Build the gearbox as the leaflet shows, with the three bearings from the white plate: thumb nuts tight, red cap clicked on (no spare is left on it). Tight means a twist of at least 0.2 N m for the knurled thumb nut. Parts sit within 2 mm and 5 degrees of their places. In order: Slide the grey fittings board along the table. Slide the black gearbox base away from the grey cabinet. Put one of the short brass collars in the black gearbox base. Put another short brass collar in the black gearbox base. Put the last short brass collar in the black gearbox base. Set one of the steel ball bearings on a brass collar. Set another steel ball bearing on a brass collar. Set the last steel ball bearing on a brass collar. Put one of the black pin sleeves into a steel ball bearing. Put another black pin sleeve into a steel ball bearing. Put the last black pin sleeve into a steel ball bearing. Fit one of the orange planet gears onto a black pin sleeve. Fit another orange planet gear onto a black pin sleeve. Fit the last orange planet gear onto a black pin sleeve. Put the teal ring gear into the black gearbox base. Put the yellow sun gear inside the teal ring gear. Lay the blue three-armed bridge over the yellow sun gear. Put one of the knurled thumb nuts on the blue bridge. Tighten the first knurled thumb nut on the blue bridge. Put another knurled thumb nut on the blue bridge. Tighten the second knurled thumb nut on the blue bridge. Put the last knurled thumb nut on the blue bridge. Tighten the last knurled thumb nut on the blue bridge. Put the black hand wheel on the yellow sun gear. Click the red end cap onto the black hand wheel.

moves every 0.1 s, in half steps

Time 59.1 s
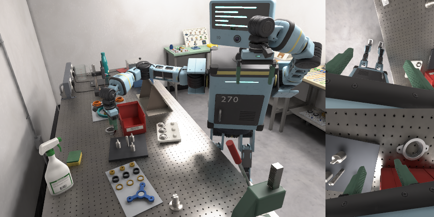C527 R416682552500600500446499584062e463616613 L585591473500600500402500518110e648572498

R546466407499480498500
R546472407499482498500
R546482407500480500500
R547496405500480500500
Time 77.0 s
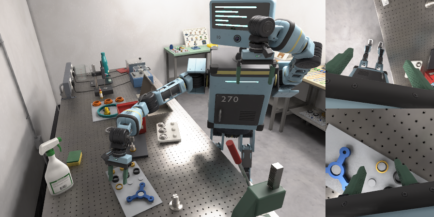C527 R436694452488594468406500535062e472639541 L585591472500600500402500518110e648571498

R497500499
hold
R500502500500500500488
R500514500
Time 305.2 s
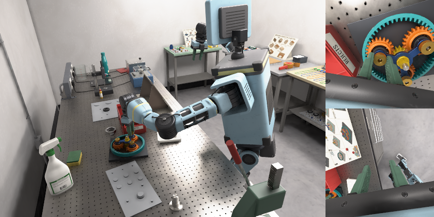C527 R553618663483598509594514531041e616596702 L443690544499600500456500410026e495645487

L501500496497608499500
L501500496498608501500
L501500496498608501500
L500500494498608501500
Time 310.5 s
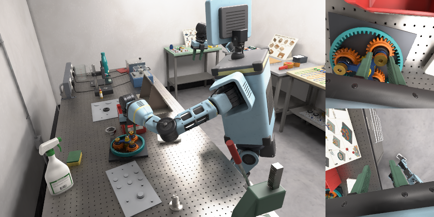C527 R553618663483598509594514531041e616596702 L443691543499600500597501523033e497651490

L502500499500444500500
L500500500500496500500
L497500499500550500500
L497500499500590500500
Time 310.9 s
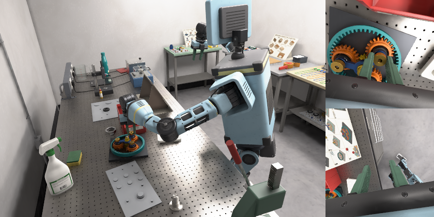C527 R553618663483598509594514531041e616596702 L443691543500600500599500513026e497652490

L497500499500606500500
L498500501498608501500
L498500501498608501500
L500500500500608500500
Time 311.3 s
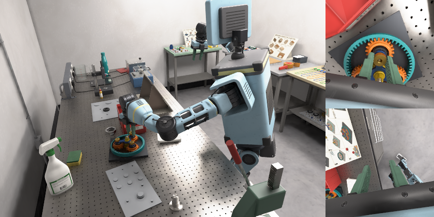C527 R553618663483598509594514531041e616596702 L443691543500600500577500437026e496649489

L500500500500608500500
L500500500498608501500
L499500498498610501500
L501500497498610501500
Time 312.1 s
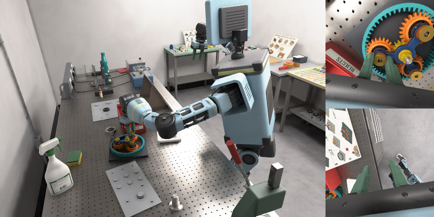C527 R553618663483598509594514531041e616596702 L443691544499600501431500428026e495644487

L501500496498608501500
L501500496496608501500
L500500494496608501500
L498500494496608501500
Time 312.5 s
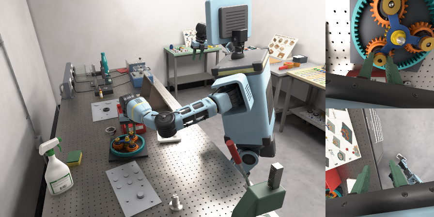C527 R553618663483598509594514531041e616596702 L443691544500600500400500502026e495642487

L498500494498606501500
L498500494498606501500
L496500495499608503500
L496500495499608503500
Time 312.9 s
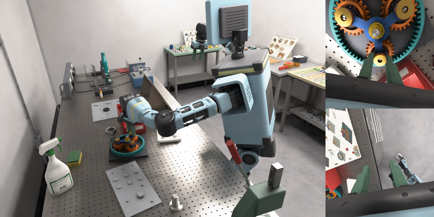C527 R553618663483598509594514531041e616596702 L443691544500600500433500574026e495640486

L496500495499608503500
L496500495499608503500
L494500496499608503500
L495500498499608503500
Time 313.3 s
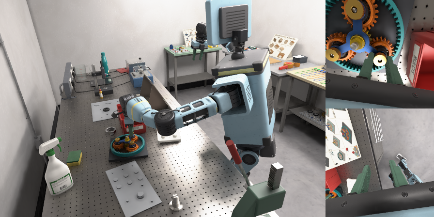C527 R553618663483598509594514531041e616596702 L443691543500600500509500600026e494639486

L495500498499608503500
L495500498499600503500
L495500498499562503500
hold
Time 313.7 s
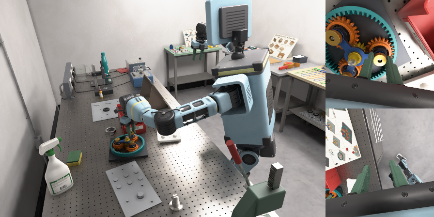C527 R553618663483598509594514531041e616596702 L443691543500600500562500578026e494638485

hold
L496500499499500503500
hold
L500500500500500500500
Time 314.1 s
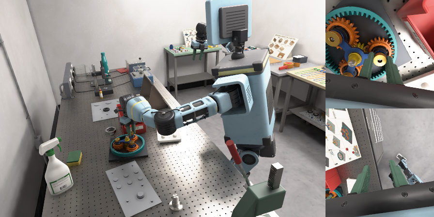C527 R553618663483598509594514531041e616596702 L443691543500600500563500578026e494638485

hold
hold
hold
L497500499500494500510
L496498499498480501507
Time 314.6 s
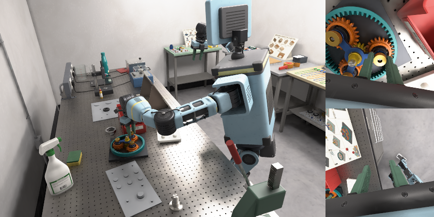C527 R553618663483598509594514531041e616596702 L443691543500600500561500579033e494638485

L496498501498446501500
L500500500501412502500
L502502499503396501500
L500500500502392499500
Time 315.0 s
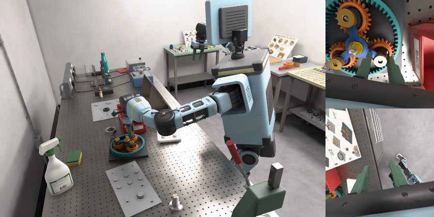C527 R553618663483598509594514531041e616596702 L443691543499600500508500600033e494639485

L500500500500392500500
L500500500500392500500
L500500500502392499500
L500500500502392499500
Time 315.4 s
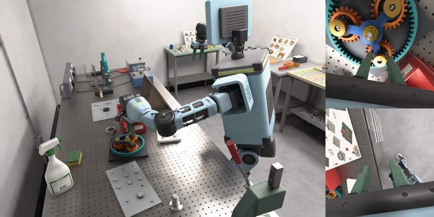C527 R553618663483598509594514531041e616596702 L443691543499600500433500574033e495640486

L500500500500392500500
L500500500500392500500
L500500500502392499500
L500500500503392501500
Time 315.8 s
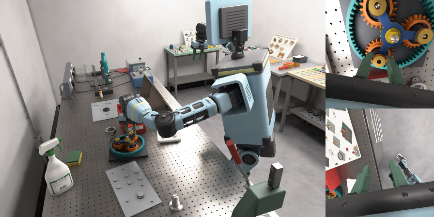C527 R553618663483598509594514531041e616596702 L443691543500600500400500501033e495642486

L500500500501392502500
L500500500500392500500
L500500500502392499500
L500502500500392500500
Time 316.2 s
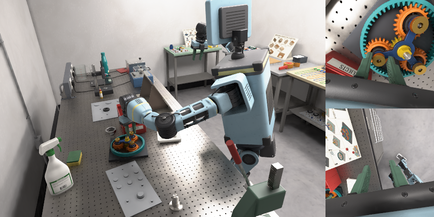C527 R553618663483598509594514531041e616596702 L443691543499600500431500428033e495644487

L500500500500392500500
L500500500502392499500
L500500500502392499500
L500500500500392500500
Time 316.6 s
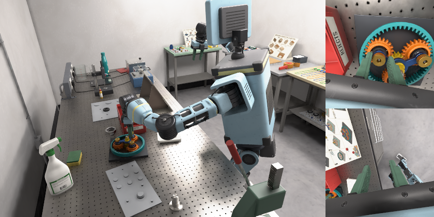C527 R553618663483598509594514531041e616596702 L443691543500600500506500400033e496646488

L500500500500392500500
L500502500500392500500
L500502500500392500500
L500500500500392500500
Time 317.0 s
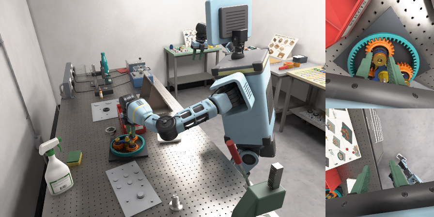C527 R553618663483598509594514531041e616596702 L443691543499600499577500436033e496648489

L500500500502392499500
L500500500502392499500
L500500500500392500500
L500500500500400500483
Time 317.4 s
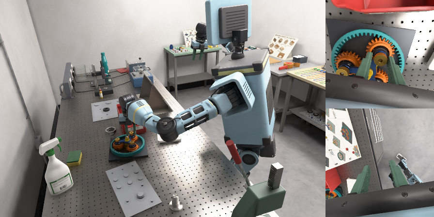C527 R553618663483598509594514531041e616596702 L443691543499600500599501513033e497651490

L502500499500442500500
L500500500500496500500
L500502500500550500500
L500500500500588500500
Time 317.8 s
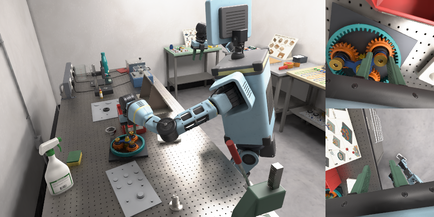C527 R553618663483598509594514531041e616596702 L443691543500600500598500522027e497651490

L497498499498604501500
L497498499498608501500
L499498498500608500500
L499498498500608500500
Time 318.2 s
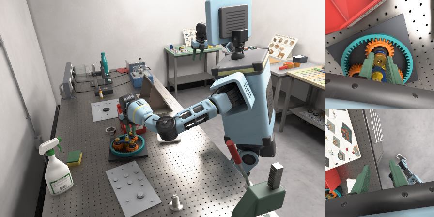C527 R553618663483598509594514531041e616596702 L443691543500600500583500445026e496648489

L499498498498608501500
L499498498498608501500
L499498498500608500500
L499498498498608501500
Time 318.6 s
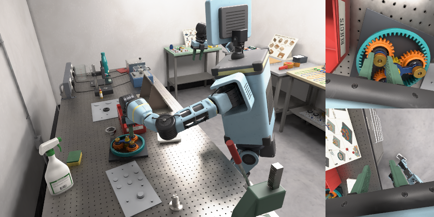C527 R553618663483598509594514531041e616596702 L443691543500600500516500401026e495646488

L499498498498608501500
L499498498498608501500
L499498496498608501500
L499498496498608501500
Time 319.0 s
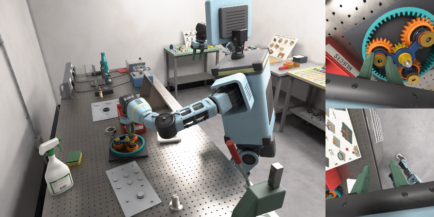C527 R553618663483598509594514531041e616596702 L443691543500600500439500421026e495644487

L499498496498608501500
L499498496498608501500
L499498496498608501500
L499498496499608503500
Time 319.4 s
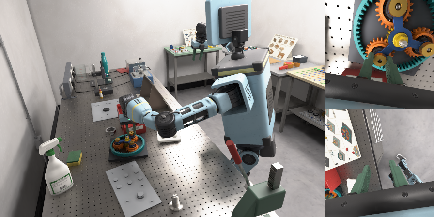C527 R553618663483598509594514531041e616596702 L443691544500600500400500491026e495642487

L499498496499608503500
L499498496498608501500
L497498497498608501500
L497498497499608503500
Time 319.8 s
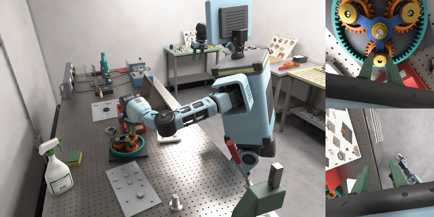C527 R553618663483598509594514531041e616596702 L443691543500600500426500567026e494640486

L497498497499608503500
L497498497499608503500
L497498497499608503500
L497498497498608501500
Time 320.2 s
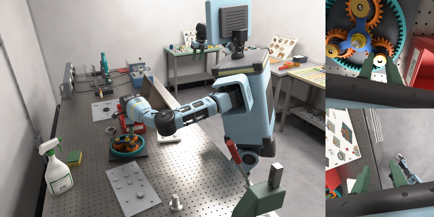C527 R553618663483598509594514531041e616596702 L443691543500600500498500600026e494639486

L497498497498608501500
L495498498499600503500
L496498499499562503500
L497498499499522503500
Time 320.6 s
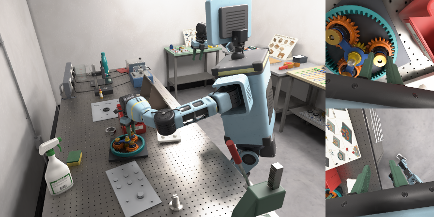C527 R553618663483598509594514531041e616596702 L443691543500600500561500579026e494638485

hold
hold
L497498499498494501510
L496498499498482501507
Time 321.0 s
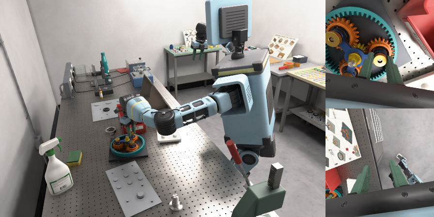C527 R553618663483598509594514531041e616596702 L443691543500600500561500579034e494638485

L498498501500446500500
L500500500501410502500
L502500499501394502500
L502500499502392499500
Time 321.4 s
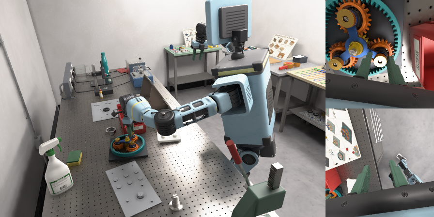C527 R553618663483598509594514531041e616596702 L443691543499600500508501600033e494639486

L500500500502392499500
L498502501500392500500
L500500500500392500500
L500500500502392499500
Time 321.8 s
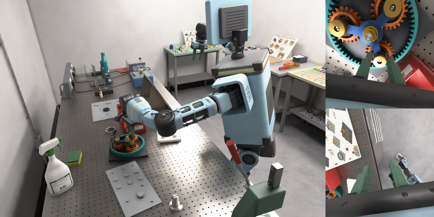C527 R553618663483598509594514531041e616596702 L443691543499600499432500574033e494640486

L500500500502392499500
L500500500500392500500
L500500500500392500500
L501500502501392502500
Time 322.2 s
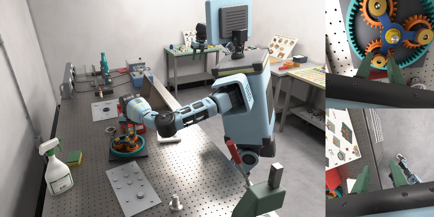C527 R553618663483598509594514531041e616596702 L443691543500600500400500501033e495642487

L500500500501392502500
L500500500502392499500
L500500500502392499500
L500500500500392500500
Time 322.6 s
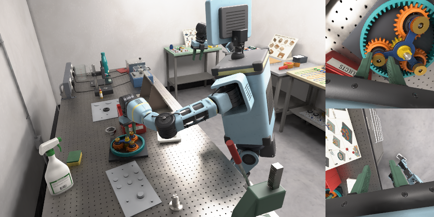C527 R553618663483598509594514531041e616596702 L443691543500600500431500427033e495644487

L500500500500392500500
L500500500500392500500
L500500500500392500500
L500500500500392500500
